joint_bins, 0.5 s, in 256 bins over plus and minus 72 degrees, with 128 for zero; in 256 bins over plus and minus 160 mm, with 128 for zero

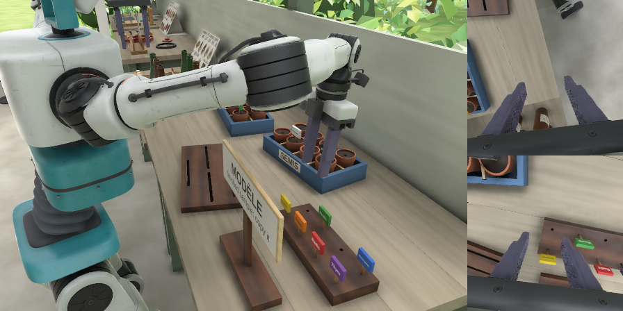R joints 119 54 -123 88 -68 86 40, 476 -346 145, -9 5 -99, -21 -98 -3, 54. L joints 141 69 -105 108 -61 115 -68, 340 351 323, 0 -1 -100, -93 37 0, 65. Torso joints 371. Base. Camera -71 -824 563, 49 73 -49, 82 -57 -2

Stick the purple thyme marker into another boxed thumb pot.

131 151 125 122 124 150 107 107 128 128 128 128 128 128 128 129 128 128 128 128
